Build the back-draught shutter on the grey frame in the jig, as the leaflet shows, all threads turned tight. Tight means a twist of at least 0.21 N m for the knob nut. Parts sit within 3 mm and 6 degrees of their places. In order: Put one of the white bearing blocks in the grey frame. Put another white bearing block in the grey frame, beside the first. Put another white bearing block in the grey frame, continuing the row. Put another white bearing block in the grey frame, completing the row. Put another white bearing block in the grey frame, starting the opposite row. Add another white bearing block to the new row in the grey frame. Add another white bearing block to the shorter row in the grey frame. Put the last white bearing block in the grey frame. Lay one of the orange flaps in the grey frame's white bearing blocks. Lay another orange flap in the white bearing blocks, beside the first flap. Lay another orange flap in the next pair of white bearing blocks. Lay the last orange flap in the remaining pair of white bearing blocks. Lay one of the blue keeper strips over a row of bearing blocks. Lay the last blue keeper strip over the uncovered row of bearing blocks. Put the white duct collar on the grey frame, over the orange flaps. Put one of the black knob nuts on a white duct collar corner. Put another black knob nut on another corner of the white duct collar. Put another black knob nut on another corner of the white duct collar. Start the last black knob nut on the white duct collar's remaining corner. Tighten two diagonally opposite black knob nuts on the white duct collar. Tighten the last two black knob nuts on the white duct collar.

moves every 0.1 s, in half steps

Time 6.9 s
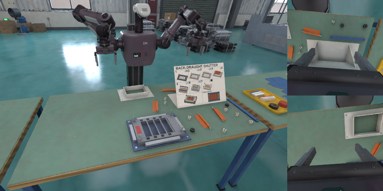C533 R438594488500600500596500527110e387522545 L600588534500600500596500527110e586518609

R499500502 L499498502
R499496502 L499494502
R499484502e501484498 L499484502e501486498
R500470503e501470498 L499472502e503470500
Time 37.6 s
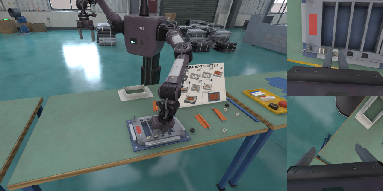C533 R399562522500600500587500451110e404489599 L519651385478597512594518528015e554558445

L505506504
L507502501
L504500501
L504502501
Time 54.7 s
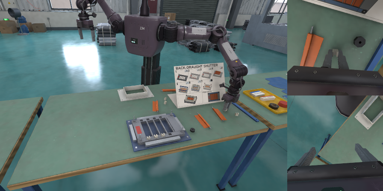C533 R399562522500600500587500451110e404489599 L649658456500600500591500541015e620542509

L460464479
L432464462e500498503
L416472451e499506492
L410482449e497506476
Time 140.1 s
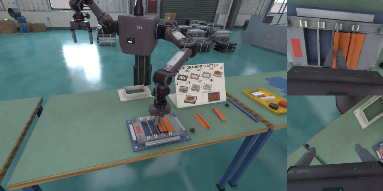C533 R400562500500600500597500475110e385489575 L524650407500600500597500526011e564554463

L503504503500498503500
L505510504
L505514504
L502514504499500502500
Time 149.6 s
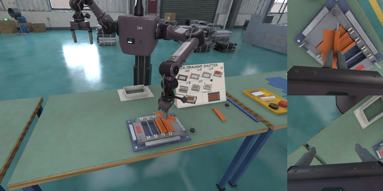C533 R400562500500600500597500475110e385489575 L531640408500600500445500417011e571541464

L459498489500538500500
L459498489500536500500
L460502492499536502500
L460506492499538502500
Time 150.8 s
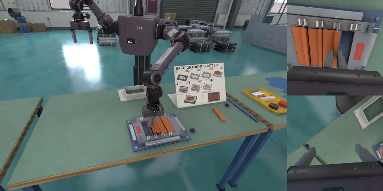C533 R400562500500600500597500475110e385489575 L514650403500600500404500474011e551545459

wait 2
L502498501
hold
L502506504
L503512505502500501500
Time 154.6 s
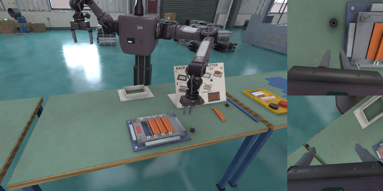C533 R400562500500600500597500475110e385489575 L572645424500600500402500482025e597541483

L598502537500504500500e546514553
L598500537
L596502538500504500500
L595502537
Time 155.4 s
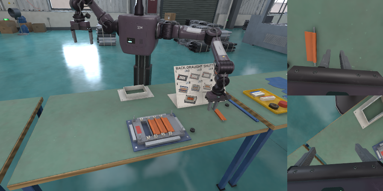C533 R400562500500600500597500475110e384489575 L615647440500600500401500488025e612545506

L592516534501504498500
L582524531500504500500
L553528522
L525526511
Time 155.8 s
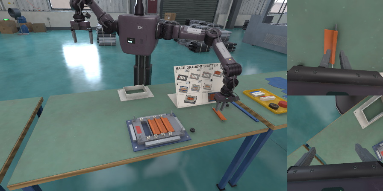C533 R400562500500600500597500475110e384489575 L630653445499600500401499490025e613546507

L507516504
hold
hold
L499496504
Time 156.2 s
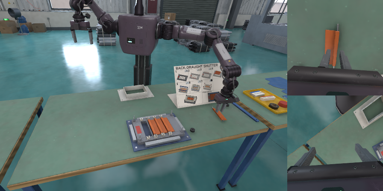C533 R400562500500600500597500475110e384489575 L631655445500600500401500490025e612547506

L499498504
L496510505
L495522506
L498526506
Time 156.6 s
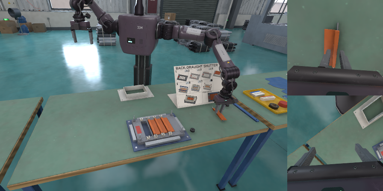C533 R400562500500600500597500475110e384489575 L631658446500600500401500490025e612547506

L499524504498502499500
L497514503
hold
L499498502
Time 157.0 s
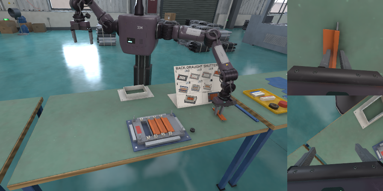C533 R400562500500600500597500475110e385489575 L630661446500600500400500491025e612547504

hold
L499498502500498500475
hold
L499498502500500500500
hold
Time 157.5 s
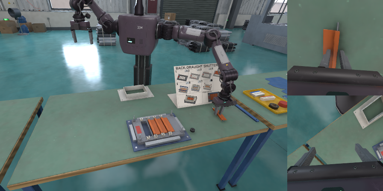C533 R400562500500600500597500475110e384489575 L631661446500600500401500490025e611547504

hold
hold
hold
hold
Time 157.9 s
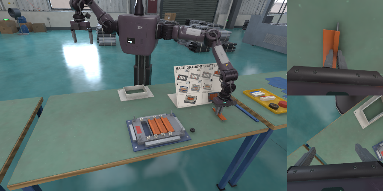C533 R400562500500600500597500475110e385489575 L631661446500600500401500490011e611547504

L497494503
L497482503
L493464499
L472444492500498500500
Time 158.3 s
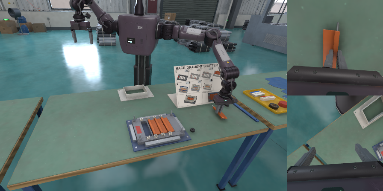C533 R400562500500600500597500475110e385489575 L629656445500600500401500490011e612547506

L446430486500496500500
L423438476
L410456470500498500500
L402470466500496500500
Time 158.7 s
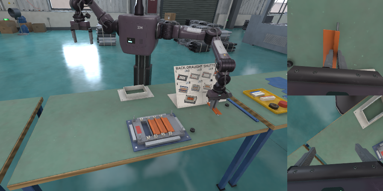C533 R400562500500600500597500475110e384489575 L612644439501600499401500487011e613546508

L400476466502496501500
L398480468502496501500
L400482466500496500500
L400484469
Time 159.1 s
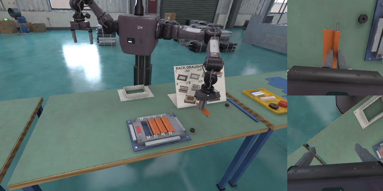C533 R400562500500600500597500475110e385488575 L590640431500600500401500484011e609544499

L398486468500498500500
L400488466500496500500
L398490465499496502500
L397494467499496502500
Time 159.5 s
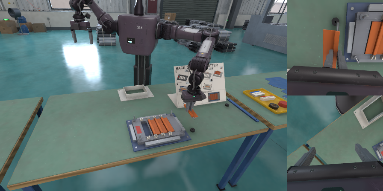C533 R400562500500600500597500475110e385489575 L568639423500600500402500482011e601544487

L398494468
L400494466500496500500
L398494465
L397496467500498500500e419494444
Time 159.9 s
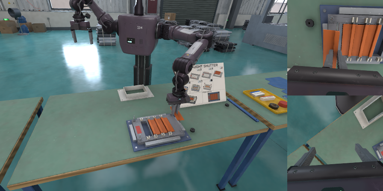C533 R400562500500600500597500475110e385489575 L545638415500600500402500479011e587544474

L400496466497496500500e414490447
Re500498494 L401496465497496500500e410496454
L400500466
L401502468498496499500
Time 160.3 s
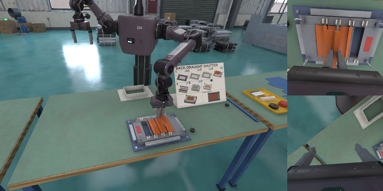C533 R400562500500600500597500475110e384489575 L522638407500600500403500477011e568544463

L401506468
L416532472500496500500
L432550478
L461550487499498502500
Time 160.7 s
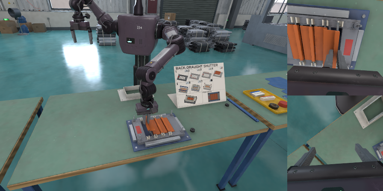C533 R399562500500600500597500475110e384489575 L505646401500600500403500474011e545549459

L485536495
L502518501
hold
hold
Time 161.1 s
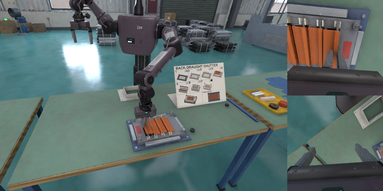C533 R400562500500600500597500475110e384489575 L504650401500600500403500474011e542553459

hold
L502506501
L504514501
L503516503
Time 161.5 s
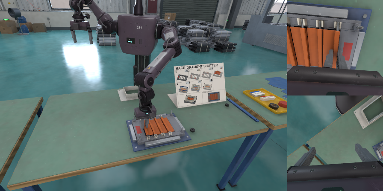C533 R400562500500600500597500475110e384489575 L504652400500600500403500474011e541554459

L502514504
hold
L503500503499500502500
hold
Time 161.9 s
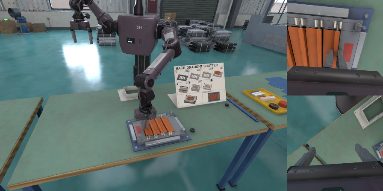C533 R400562500500600500597500475110e384489575 L504654400499600499403499474011e540555460

hold
L502498504500500500522
hold
hold
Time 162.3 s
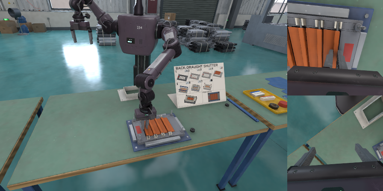C533 R400562500500600500597500475110e384489575 L504654401499600500403499474011e541555460

hold
hold
hold
hold
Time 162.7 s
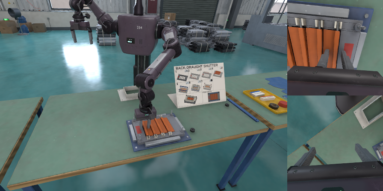C533 R400562500500600500597500475110e384489575 L504654401499600500403499474033e541555460

L500486503
L503470505500498500500
L514454512500492500500
L529448522500484500500
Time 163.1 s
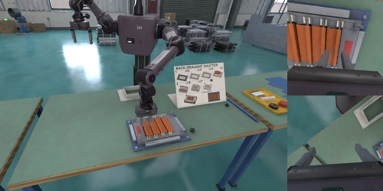C533 R399562500500600500597500475110e384489575 L506646402499600499405499470033e545552459

L550460537500478500500
L571478553501476498500
L580490561503476500500
L578494559502476501500e590486527
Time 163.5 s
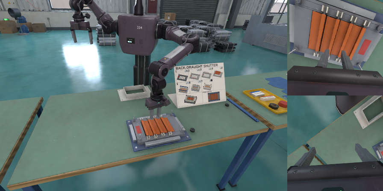C533 R400562500500600500597500475110e384489575 L521642413500600500412500453033e566548463

L572500554500476500500e576480531
L562504548500478500500e560490525
L539514531500484500500
L518522516501490498500
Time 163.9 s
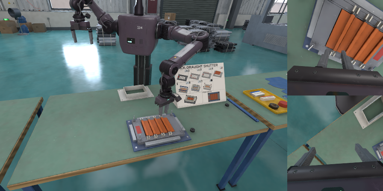C533 R400562500500600500597500475110e384489575 L532644421500600499420500440033e581546469

L505516507
hold
hold
hold
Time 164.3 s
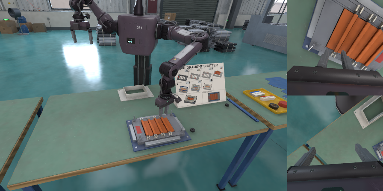C533 R400562500500600500597500475110e384489575 L532646421501600500420500440033e580547469

B499499500
B492495500
B479488500
L499496507 B466481500
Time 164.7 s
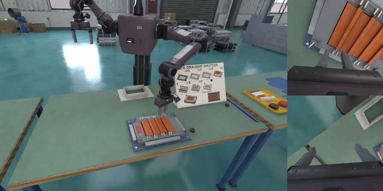C533 R399562504500600501597501475110e383489580 L531647427500600501420501440033e579547474

B458476500
B455474499
B457475500
B466480500
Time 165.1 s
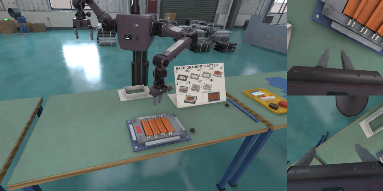C533 R392561530500600499597500475110e377489601 L524645451501600499420500440033e574547495

L502506491502500501500 B480488500
hold
hold
hold
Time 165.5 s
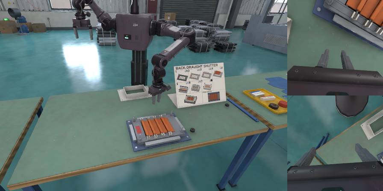C533 R391562530500600500597500475110e376488606 L524646452500600500420500440033e571547500

hold
hold
hold
hold
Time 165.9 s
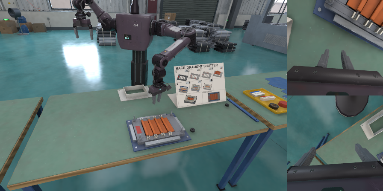C533 R391562532500600500597500475110e376489607 L524645453500600500420500440033e572547500

hold
hold
hold
L499496520500496500500
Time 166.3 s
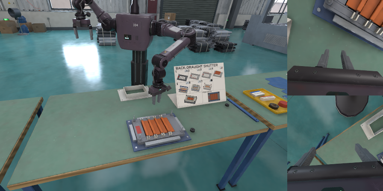C533 R391562531500600500597500475110e376489606 L523646453500600500420500439033e572547500

L496492541500488500500
L491494569500480500500
L488496593500474500500
L486496605500470500500
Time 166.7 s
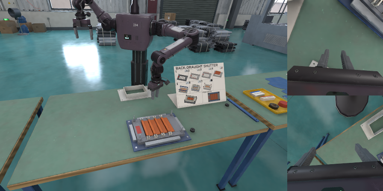C533 R391562531500600500597500475110e376489607 L521645469500600500432500427033e578548505

L487496607500468500500
L493500610500470500500e526502522
L501500609500470500500
L514502607500470500500
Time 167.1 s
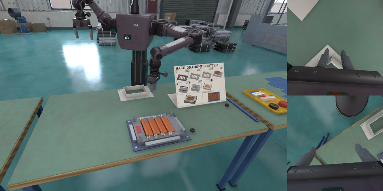C533 R391562531500600500597500475110e376489606 L520645493500600499450499413033e585549511

L526506604502470501500
L547510596502472501500
L564512585502472501500
L580514569500472503500
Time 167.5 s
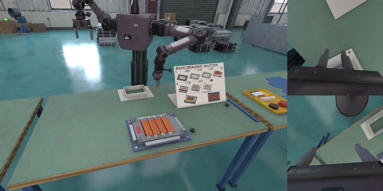C533 R391562531500600500597500475110e376489606 L532647513499600500471499404033e597550525

L591514554500474503500
L597512544500476503500
L601510537499476504500e535468649
L602508532499476504500e517470646
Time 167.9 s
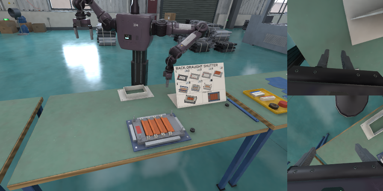C533 R391562531500600500597500475110e376489606 L554650522496600499490498401033e608544556

L601506529499478504500
L604506526500478506500
L604506526502480504500e487472586
L604504524500482503500e484480571
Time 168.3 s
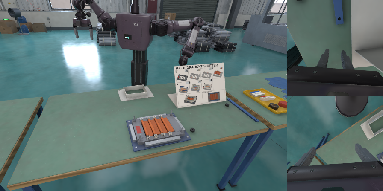C533 R391562531500600500597500475110e376488606 L577651528493600498506499400033e607537581

L604504521499482504500e484486552
L606504520499482504500e486492541
L604502521500484503500
L604502521500486503500
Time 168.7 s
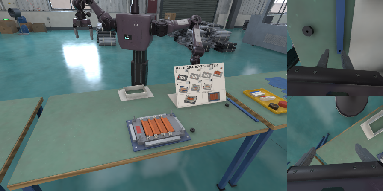C533 R391562531500600500597500475110e376489606 L600652532490599497518499402033e604535590

L605504519499488504500
L603504518499490504500e503504490
L603504518500492503500e506510487
L602502519500494503500
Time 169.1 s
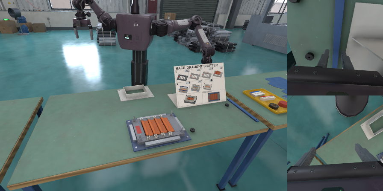C533 R391562531500600500597500475110e376488606 L624653536487599496525500403033e605535588

L595502518500494503500
L572502515499496502500
L545502509
L520500504500500500500
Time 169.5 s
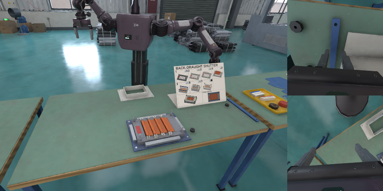C533 R391562531500600500597500475110e376489606 L638654538485599495527500404033e606536582

L505498504
hold
hold
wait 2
L497500500
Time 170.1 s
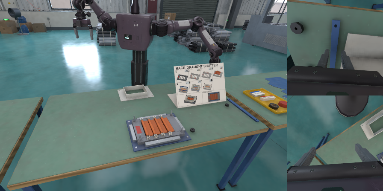C533 R391562531500600500597500475110e376489606 L638654538485599496528500404033e607536582

L494500500
hold
hold
hold
L498510506
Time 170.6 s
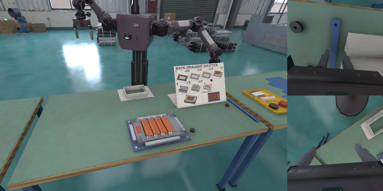C533 R391562531500600500597500475110e376489606 L637654538485599496528500404033e607536582

L495524509
L496530505
L497528503
L499516502
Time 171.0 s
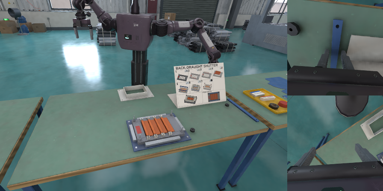C533 R391562531500600500597500475110e376489606 L637661539485599496528500404033e607539580

hold
hold
L499498504
L499498504500500500467
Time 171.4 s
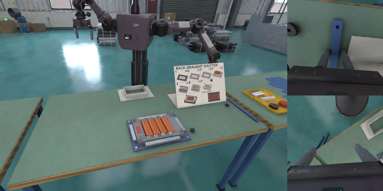C533 R391562531500600500597500475110e376489606 L637661539485599496528500404033e607539579

hold
L499498502
hold
hold
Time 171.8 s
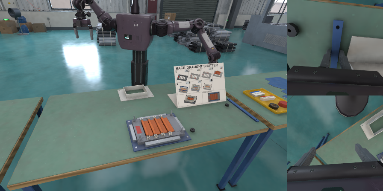C533 R391562531500600500597500475110e376489606 L637661539485599496528500404020e607539579

hold
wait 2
L497496500
L490484499
L479472497501498498500
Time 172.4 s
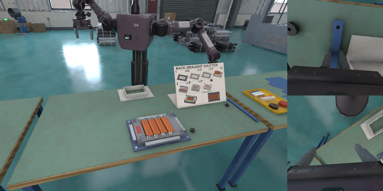C533 R391562531500600500597500475110e376489606 L636660538485599496528500404019e607539580

L450464491500498497500e489486541
L419462480500498497500
L403464475501498496500
L397468475501500496500
